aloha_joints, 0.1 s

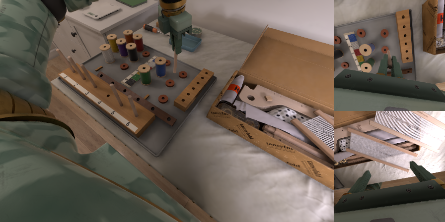R joints 152 -10 121 77 10 102 96, 537 -430 323, 0 0 -100, 0 -100 0, 110. L joints 115 54 -88 102 127 -109 59, 566 272 193, 16 -5 -99, -42 -91 -2, 11. Torso joints 186. Base. Head 36 57. Camera 194 42 463, 44 32 -84, 59 -80 0
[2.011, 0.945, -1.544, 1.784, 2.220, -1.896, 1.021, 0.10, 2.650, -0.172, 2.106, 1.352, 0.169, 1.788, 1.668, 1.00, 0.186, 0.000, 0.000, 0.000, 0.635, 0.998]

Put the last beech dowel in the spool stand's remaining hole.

[2.029, 1.117, -1.548, 1.952, 2.248, -1.911, 1.061, 0.00, 2.651, -0.173, 2.105, 1.354, 0.170, 1.786, 1.668, 1.00, 0.186, 0.000, 0.000, 0.000, 0.635, 0.997]
